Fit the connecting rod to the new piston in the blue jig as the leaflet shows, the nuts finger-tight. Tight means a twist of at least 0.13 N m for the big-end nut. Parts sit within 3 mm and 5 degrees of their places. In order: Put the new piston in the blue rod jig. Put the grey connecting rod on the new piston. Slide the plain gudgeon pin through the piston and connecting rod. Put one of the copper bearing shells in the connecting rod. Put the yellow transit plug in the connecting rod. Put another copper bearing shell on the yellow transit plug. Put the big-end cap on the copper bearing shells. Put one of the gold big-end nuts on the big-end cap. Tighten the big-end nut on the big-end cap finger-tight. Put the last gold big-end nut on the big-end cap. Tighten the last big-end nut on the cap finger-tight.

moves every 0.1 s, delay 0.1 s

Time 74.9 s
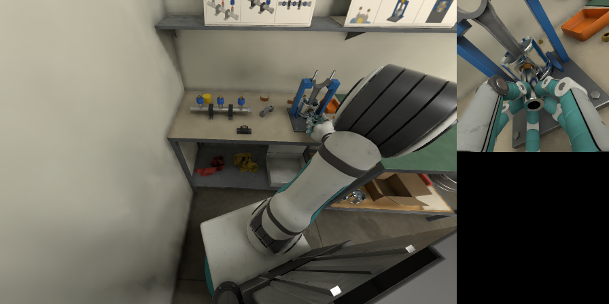C553 R606625394505523597499597477022t500481646i517494646m511515645r488516645l482494646e553532292

hold
R500499502
R500499504
R500499505
R500499505
R500499505
R500499505
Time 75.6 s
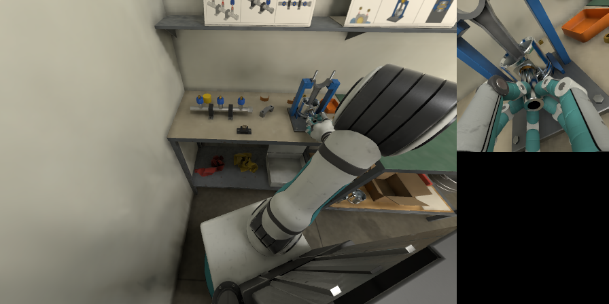C553 R607625396505523597498597477022t500481646i517494646m511515645r488516645l482494646e554532293

R499498505
R499498505
R500499506
R500499506
R500499505
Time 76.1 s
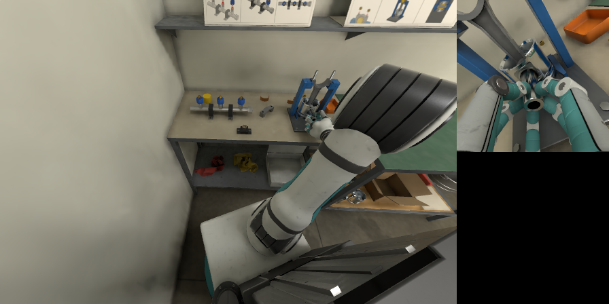C553 R607625399505523597499597477022t500481646i517494646m511515645r488516645l482494646e555532294

R500499505
R500499505
R500499505
R500499505
R500499505
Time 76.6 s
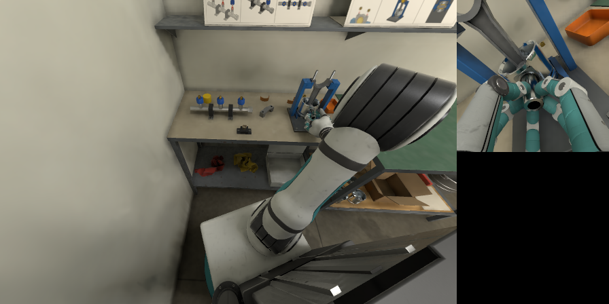C553 R607625402505523597498597477022t500481646i517494646m511515645r488516645l482494646e555533296

R500499505
R500500506
R500500506
Ri460510464m480471476l539509467
hold
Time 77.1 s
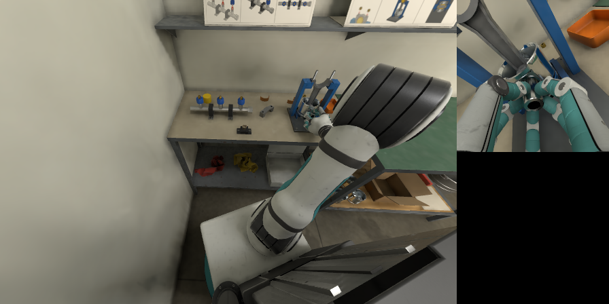C553 R607625405505523597499597477022t500481646i517494646m511515645r488516645l482494646e556534298

hold
Rt500519489i473507481m487481487r513482487l526506482
Rt500503499i495501498m497496499r502496499l505501498
Rt500499500i501500500m500501500r499500500l500499500
hold
Rt500500499i500500499m500500499r500500499l500500499
